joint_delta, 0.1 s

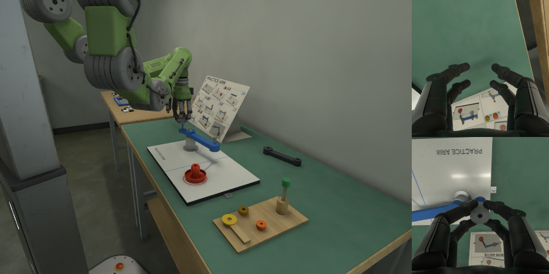R joints -26 -5 51 67 119 149 76, 464 -10 139, -1 1 -100, 35 94 0, 8, tips 20 -11 144, 18 13 145, -18 10 145, -18 -12 145. L joints 5 33 15 53 137 124 -8, 629 244 99, 1 0 -100, 76 64 0, 38, tips 18 27 147, 18 -27 147, -18 -27 147, -18 27 147. Torso joints 827. Base. Camera -227 -744 461, 70 60 -38, 66 -75 2

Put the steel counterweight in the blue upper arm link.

R498500502497494500499492t498518490i500469482m500472483r500529483 L500500500500500500500499i500500500m500500500r500500500 B500500500
